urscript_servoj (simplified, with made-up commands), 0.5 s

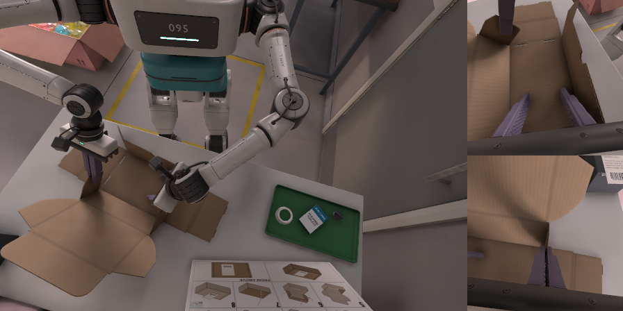R joints 113 49 -120 126 -112 77 107, 457 -248 863, 40 -20 -90, -45 -89 0, 3. L joints 85 10 -97 66 -62 68 -69, 475 -77 819, -24 -46 -86, -89 46 0, 66. Torso joints 289. Base. Camera 682 66 1548, -40 13 -91, 5 99 12
right: servoj([1.9659, 0.8536, -2.0940, 2.2044, -1.9475, 1.3522, 1.8637])
right: rq_move(249)
left: servoj([1.4904, 0.1761, -1.6937, 1.1535, -1.0770, 1.1832, -1.2094])
left: rq_move(123)
set_torso([0.289])
set_base([0.000, 0.000, 0.0000])

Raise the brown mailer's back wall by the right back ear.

right: servoj([1.8370, 0.7217, -2.1895, 2.3437, -2.2809, 1.4739, 2.1949])
right: rq_move(246)
left: servoj([1.4686, 0.1671, -1.7148, 1.1435, -1.1003, 1.1539, -1.1975])
set_torso([0.287])
set_base([0.000, 0.000, 0.0002])
